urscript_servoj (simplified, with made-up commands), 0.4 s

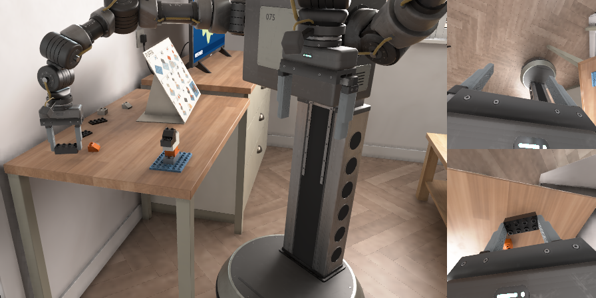R joints 96 26 -127 58 -63 22 -116, 645 -367 51, 0 0 -100, 88 -48 0, 62. L joints -35 136 44 113 -72 32 149, 459 371 307, 0 0 -100, 0 -100 0, 110. Torso joints 667. Base. Camera 952 759 516, -58 -72 -40, -79 62 2
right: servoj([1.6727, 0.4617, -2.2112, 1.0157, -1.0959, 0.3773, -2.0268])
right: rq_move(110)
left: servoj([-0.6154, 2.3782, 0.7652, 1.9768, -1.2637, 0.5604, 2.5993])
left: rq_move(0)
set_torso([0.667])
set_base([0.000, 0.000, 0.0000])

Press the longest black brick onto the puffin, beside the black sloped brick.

right: servoj([1.8255, 0.5863, -2.0853, 1.4239, -1.2358, 0.2653, -1.7405])
right: rq_move(133)
set_base([0.000, 0.000, 0.0004])
